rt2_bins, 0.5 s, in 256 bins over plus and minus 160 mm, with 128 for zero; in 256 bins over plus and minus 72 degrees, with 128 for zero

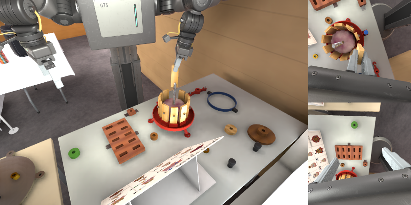R 460 -280 380, 0 0 -100, -84 -54 0, 110. L 366 212 287, -8 -23 -97, -95 30 1, 11. Base. Camera 1011 -44 669, -74 16 -65, 24 97 -3

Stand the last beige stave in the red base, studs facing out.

0 128 128 128 128 128 128 0 127 128 100 128 128 128 255 128 128 128
